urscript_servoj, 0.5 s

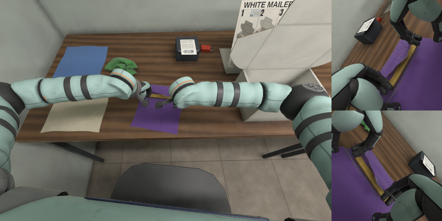R joints 69 30 -76 108 63 -99 115, 445 9 53, -8 -1 -100, 98 17 -8, 24, tips 13 21 104, 18 58 106, 4 58 105. L joints 56 55 -66 119 60 -80 86, 453 131 54, -8 2 -100, -95 31 8, 24, tips 13 -21 104, 17 -58 105, 4 -58 105. Torso joints 240. Base. Head 6 54. Camera 131 8 566, 47 6 -88, 10 -100 -1
servoj([1.2125, 0.5261, -1.3318, 1.8773, 1.1068, -1.7240, 1.9991]) # right
rq_move(178) # right
set_thumb([0.013, 0.021, 0.104]) # right
set_index([0.018, 0.058, 0.106]) # right
set_middle([0.004, 0.058, 0.105]) # right
servoj([0.9856, 0.9632, -1.1601, 2.0786, 1.0416, -1.4025, 1.4978]) # left
rq_move(178) # left
set_thumb([0.013, -0.021, 0.104]) # left
set_index([0.017, -0.058, 0.105]) # left
set_middle([0.004, -0.058, 0.105]) # left
set_torso([0.240])
set_base([0.000, 0.000, 0.0000])
set_head([0.0982, 0.9487])

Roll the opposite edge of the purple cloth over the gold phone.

servoj([1.1650, 0.5069, -1.4098, 2.0944, 1.0659, -1.9715, 2.2881]) # right
rq_move(179) # right
set_thumb([0.013, 0.021, 0.105]) # right
set_middle([0.003, 0.058, 0.105]) # right
servoj([0.8326, 1.0769, -1.1569, 2.3383, 0.8539, -1.4707, 1.6660]) # left
set_thumb([0.013, -0.020, 0.104]) # left
set_index([0.017, -0.057, 0.105]) # left
set_base([0.000, 0.000, -0.0002])
